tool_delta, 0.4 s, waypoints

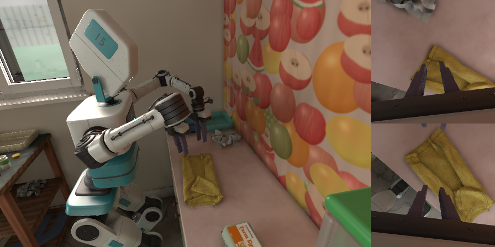R -56 578 908, 14 99 8, 70 -4 -71, 30. L 45 587 1037, 5 99 -9, 68 -10 -73, 33. Base. Camera 701, -3 43 90, 100 8 0

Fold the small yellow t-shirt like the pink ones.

R512485505499503515503 L505504502503498514500 B500500500
